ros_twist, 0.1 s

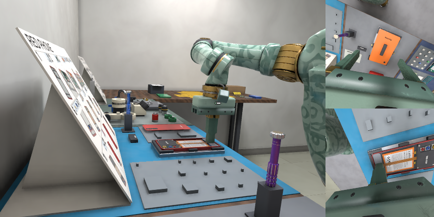R 418 -253 27, 1 0 -100, 99 -15 1, 0. L 534 225 234, 0 0 -100, 0 100 0, 110. Base. Camera 807 269 221, -40 -90 -18, -91 40 5

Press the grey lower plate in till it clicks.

right_twist: {linear: {x: 0.001, y: 0.000, z: 0.049}, angular: {x: 0.00, y: 0.00, z: 0.00}}
right_gripper: {position: 0.000}
left_twist: {linear: {x: 0.000, y: 0.000, z: 0.000}, angular: {x: 0.00, y: 0.00, z: 0.00}}
left_gripper: {position: 0.110}
cmd_vel: {linear: {x: 0.000, y: 0.000}, angular: {z: 0.00}}
